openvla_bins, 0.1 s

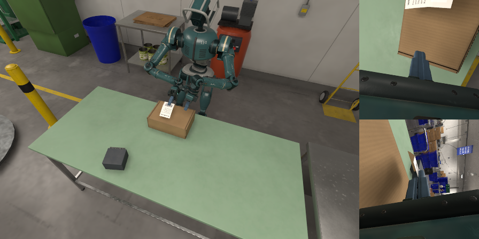R -72 -108 1252, -32 81 -49, -5 -53 -85, 0. L 43 -75 1201, -33 79 52, 33 -42 84, 0. Base. Camera 1857, 2 -68 -74

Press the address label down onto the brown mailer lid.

134 127 133 128 128 128 0 122 131 127 134 128 130 0 128 128 128
